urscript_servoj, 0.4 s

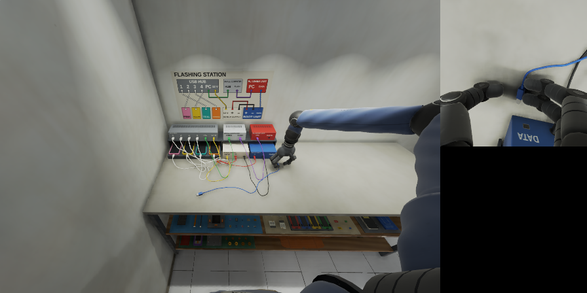R joints 95 58 -119 91 -65 2 31, 755 -531 15, 1 0 -100, -3 100 0, 34, tips 0 -29 159, 15 27 160, -15 27 160. Torso joints 757. Base. Camera 141 -22 762, 75 -11 -65, -15 -99 0
servoj([1.6627, 1.0112, -2.0785, 1.5828, -1.1332, 0.0364, 0.5363])
rq_move(198)
set_thumb([0.000, -0.029, 0.159])
set_index([0.015, 0.027, 0.160])
set_middle([-0.015, 0.027, 0.160])
set_torso([0.757])
set_base([0.000, 0.000, 0.0000])

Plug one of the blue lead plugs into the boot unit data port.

servoj([1.6673, 1.0173, -2.0773, 1.5770, -1.1389, 0.0408, 0.5249])
rq_move(199)
set_base([0.000, 0.000, 0.0002])
